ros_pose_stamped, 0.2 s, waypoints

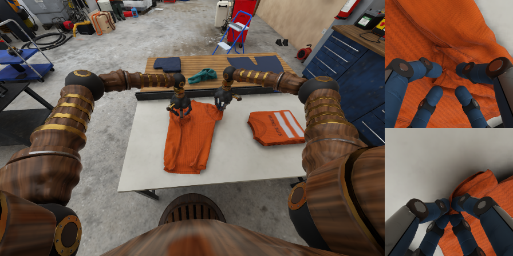R 784 -288 93, 0 1 -100, -3 100 1, 0, tips 0 -9 180, 14 2 180, -1 11 182, -12 4 180. L 744 16 92, 0 1 -100, -3 100 1, 36, tips 0 28 179, 27 0 179, 0 -28 179, -27 0 179. Base. Head -5 55. Camera 112 -9 814, 57 -5 -82, -9 -100 0
right_pose: {position: {x: 0.7839, y: -0.2880, z: 0.0926}, orientation: {x: 0.015, y: -1.000, z: -0.003, w: 0.002}}
right_gripper: {position: 0.0001}
right_thumb: {thumb_x: 0.0000, thumb_y: -0.0090, thumb_z: 0.1795}
right_index: {index_x: 0.0140, index_y: 0.0021, index_z: 0.1798}
right_middle: {middle_x: -0.0013, middle_y: 0.0108, middle_z: 0.1816}
right_ring: {ring_x: -0.0124, ring_y: 0.0036, ring_z: 0.1800}
left_pose: {position: {x: 0.7439, y: 0.0163, z: 0.0921}, orientation: {x: -0.014, y: 1.000, z: 0.003, w: 0.001}}
left_gripper: {position: 0.0359}
left_thumb: {thumb_x: 0.0000, thumb_y: 0.0278, thumb_z: 0.1790}
left_index: {index_x: 0.0273, index_y: -0.0002, index_z: 0.1787}
left_middle: {middle_x: -0.0004, middle_y: -0.0277, middle_z: 0.1789}
left_ring: {ring_x: -0.0273, ring_y: -0.0001, ring_z: 0.1786}
base: {forward: 0.0000, left: 0.0000, turn_left: 0.000}
head: {pan: -0.087, tilt: 0.958}

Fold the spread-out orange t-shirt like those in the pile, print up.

right_pose: {position: {x: 0.7833, y: -0.2871, z: 0.0933}, orientation: {x: 0.015, y: -1.000, z: 0.000, w: 0.000}}
right_gripper: {position: 0.0000}
right_thumb: {thumb_x: 0.0000, thumb_y: 0.0237, thumb_z: 0.1557}
right_index: {index_x: -0.0314, index_y: -0.0004, index_z: 0.1427}
right_middle: {middle_x: -0.0002, middle_y: -0.0360, middle_z: 0.1400}
right_ring: {ring_x: 0.0324, ring_y: -0.0003, ring_z: 0.1419}
left_pose: {position: {x: 0.7443, y: 0.0177, z: 0.0924}, orientation: {x: -0.015, y: 1.000, z: 0.001, w: 0.002}}
left_gripper: {position: 0.0364}
left_thumb: {thumb_x: 0.0000, thumb_y: 0.0275, thumb_z: 0.1793}
left_index: {index_x: 0.0276, index_y: -0.0002, index_z: 0.1788}
left_middle: {middle_x: -0.0004, middle_y: -0.0280, middle_z: 0.1790}
left_ring: {ring_x: -0.0277, ring_y: -0.0001, ring_z: 0.1787}
base: {forward: 0.0001, left: 0.0000, turn_left: 0.000}
head: {pan: -0.089, tilt: 0.959}
